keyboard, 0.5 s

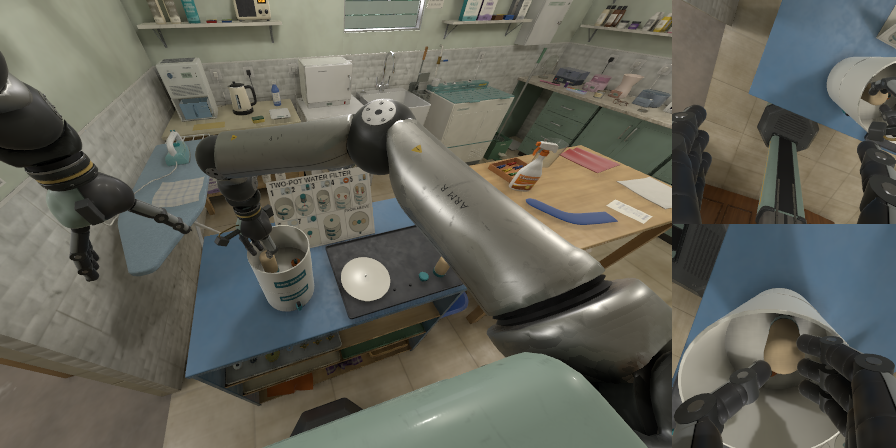R -203 513 389, 1 100 1, -78 0 62, 22, tips 0 -21 145, 23 20 146, 0 19 146, -23 20 146. L -366 329 261, -1 100 0, 81 1 59, 126, tips 0 76 145, 23 -74 147, 0 -74 147, -23 -74 147. Base. Head -16 46. Camera 1620, 0 72 69, 100 0 0

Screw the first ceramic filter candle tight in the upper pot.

R> d1 w1 q59 index 0 0 1 L> w1
